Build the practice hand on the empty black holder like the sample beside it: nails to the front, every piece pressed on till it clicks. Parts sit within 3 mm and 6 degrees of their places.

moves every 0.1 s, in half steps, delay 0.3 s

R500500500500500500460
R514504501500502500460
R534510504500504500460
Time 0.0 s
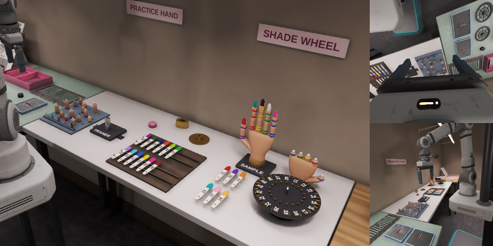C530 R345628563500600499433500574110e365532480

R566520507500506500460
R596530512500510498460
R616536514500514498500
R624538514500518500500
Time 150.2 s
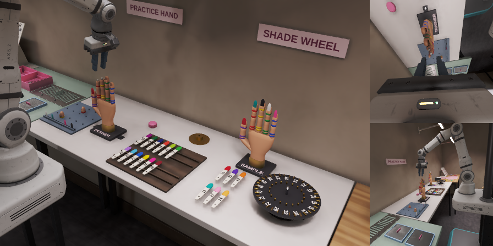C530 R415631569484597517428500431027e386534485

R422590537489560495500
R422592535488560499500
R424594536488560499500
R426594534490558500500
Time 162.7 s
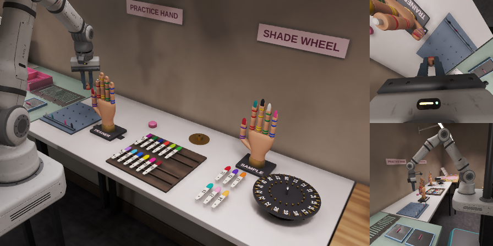C530 R405653585500600501407500463016e387541507

R537434453498456500500
R526458469498476500500
R513482487
R505494497500498498500
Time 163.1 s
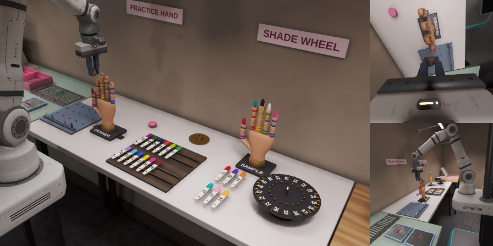C530 R415633573499600500438500422016e387536492

hold
R500500500500500500500
hold
hold
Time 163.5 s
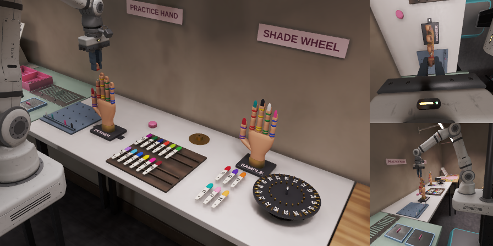C530 R418629570500600500443500418016e386535490

hold
R500520500
R500540502
R500544502
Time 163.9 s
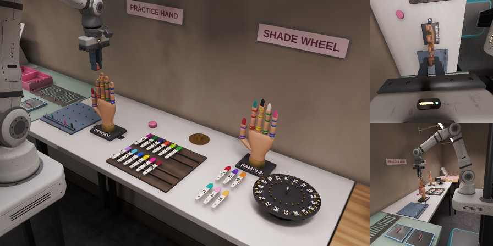C530 R418629570500600500443500418016e386535490

R500536502
R500524500
R500518498
R500514500
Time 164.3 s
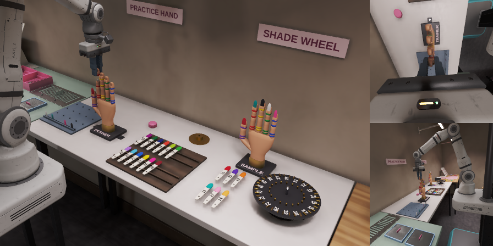C530 R418637570500600500443500418016e388536493

R500514500
R500512500
hold
hold
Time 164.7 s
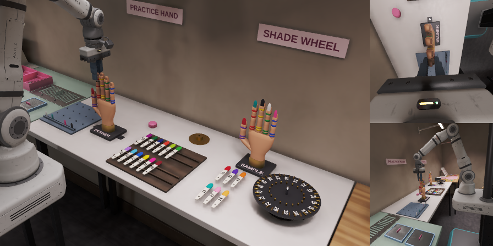C530 R418640570500600500443500418016e388536494

R500516500
R500524500
R502528500
R502528500
hold
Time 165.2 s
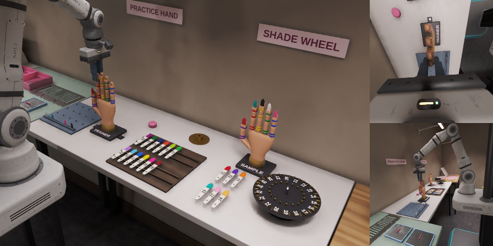C530 R418641570500600500443500418016e388537495

hold
R500518500
R500508500
R500504500
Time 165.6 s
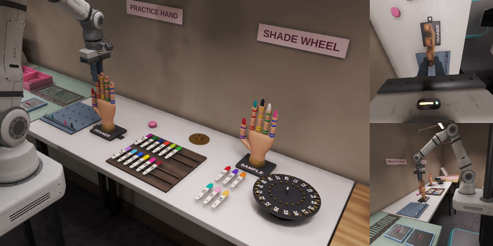C530 R418641570500600501443501418016e388537495

hold
hold
R502502500500500500511
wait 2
R500502500
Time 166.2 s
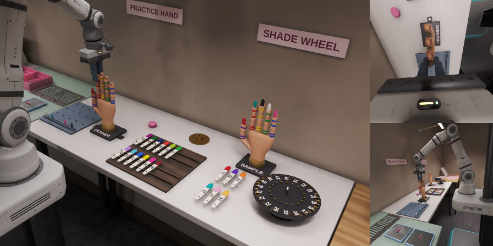C530 R418641570500600500443500418016e388537494

R498488500500502500500
R498468500500506500500
R494440501500524500500
R486412499500552500500
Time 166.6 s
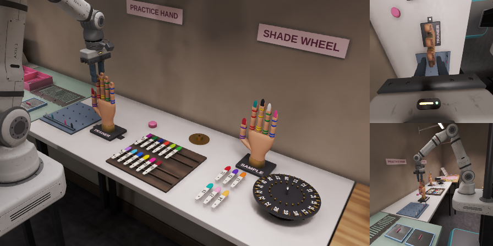C530 R418641570500600500443500418027e388537494

R469414499500572500487
R447444500500580500500
R432486501500584500500
R430524500500588502500
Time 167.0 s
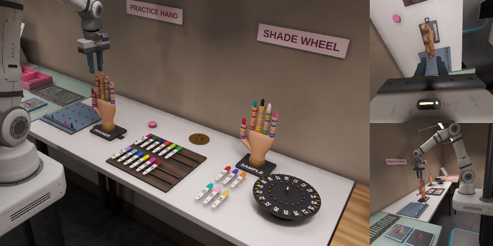C530 R416627570500600500423500436027e385534488

R438548500501592502500
R448560502502592500500
R454562502502592500500
R457564500501592502500
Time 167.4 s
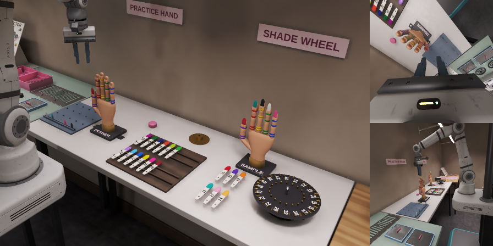C530 R402626570500600500400500494027e381534486

R461566499500592502500
R465566500500592502500
R467568501502592500500
R471572500502594500500
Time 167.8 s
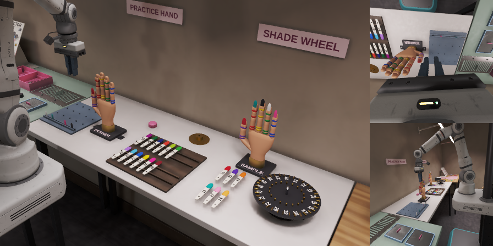C530 R392640570500600500419500559014e380535491

R471576500502592500500
R473582500500592502500
R475590500500592502500
R479598501502590500500
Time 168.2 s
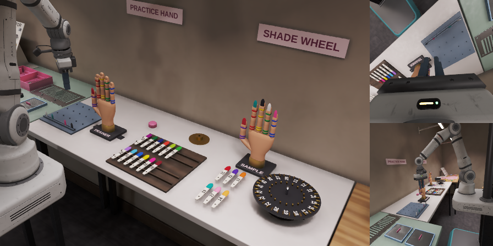C530 R385655570500600500475500597014e379538499

R484594500502576500500
R490578498502554500500
R498550500500532500500
R500522500
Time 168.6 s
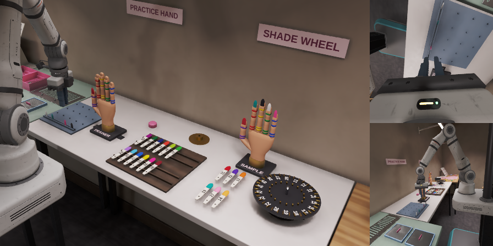C530 R380675570500600500540500592014e378544514

hold
hold
hold
hold
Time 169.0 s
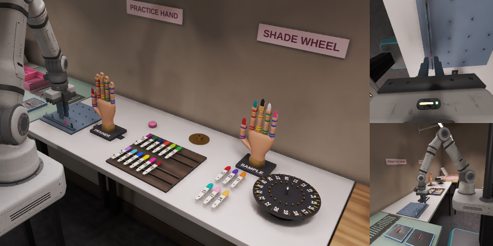C530 R380684570500600500557500582014e378548519

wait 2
R500516500
R500532500
R500530500
R500516500500500500486
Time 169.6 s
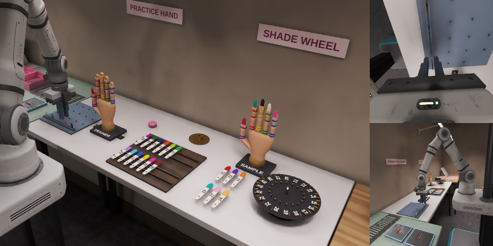C530 R380684570500600500557500582014e378548520

R498506500
hold
R500500500
hold
